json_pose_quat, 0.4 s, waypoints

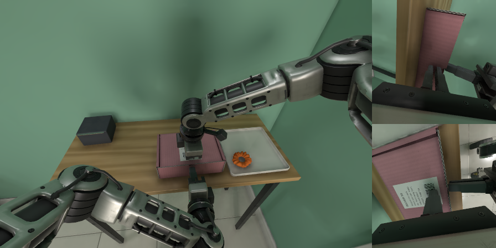R 439 -73 86, 14 0 -99, -99 3 -14, 0. L 390 -73 50, 97 -3 -26, 26 -1 97, 8. Base. Camera 122 -12 527, 73 -11 -68, -14 -99 0
{"right": {"position": [0.439, -0.073, 0.086], "rotation": [0.048, -0.696, 0.715, -0.050], "gripper": 0.000}, "left": {"position": [0.390, -0.073, 0.050], "rotation": [0.436, 0.569, 0.554, 0.424], "gripper": 0.008}, "base": [0.000, 0.000, 0.000]}

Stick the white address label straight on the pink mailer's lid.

{"right": {"position": [0.427, -0.074, 0.081], "rotation": [0.037, -0.697, 0.715, -0.040]}, "left": {"position": [0.394, -0.073, 0.050], "rotation": [0.436, 0.568, 0.554, 0.425], "gripper": 0.009}}
